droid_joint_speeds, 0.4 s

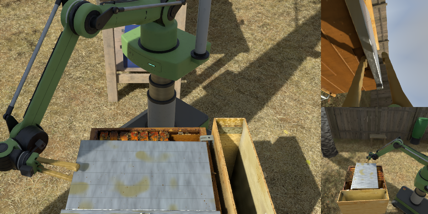R joints -9 73 134 89 109 -1, 819 363 822, -47 88 -1, -1 1 100, 46. Torso joints 189. Camera 1196 1056 1733, -57 -51 -64, -68 73 2

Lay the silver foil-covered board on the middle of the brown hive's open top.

[0.14, 0.06, -0.19, 0.00, 0.04, 0.00, 0.52, 0.000]
